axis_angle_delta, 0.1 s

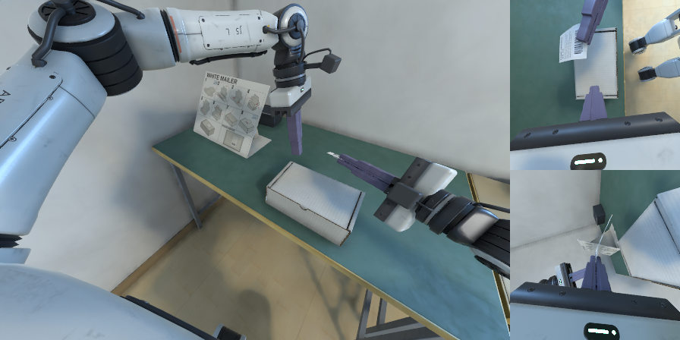R 526 -67 203, 67 73 -13, -39 19 -90, 0. L 546 52 193, -2 -24 -97, -98 20 -3, 0. Base. Head 20 42. Camera 149 29 462, 70 25 -67, 34 -94 0

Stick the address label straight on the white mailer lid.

right position: -2.5 1.6 -2.0; rotation: -0.06 0.47 0.88 5.0; gripper: 0.0
left position: 2.9 -1.7 -0.5; rotation: 0.57 0.06 -0.82 5.1
base: 0.0 0.0 0.0
